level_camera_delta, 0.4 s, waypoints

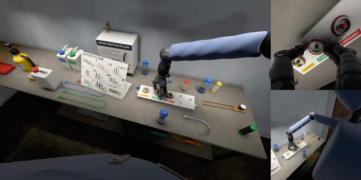R 181 767 570, 0 100 0, 47 0 -88, 53, tips 0 -38 177, 15 37 178, -15 38 178. Base. Camera 827, 0 80 61, 100 0 0

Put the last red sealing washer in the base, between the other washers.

R500502500500500500507t500496500i500504500m500504500 B500500500
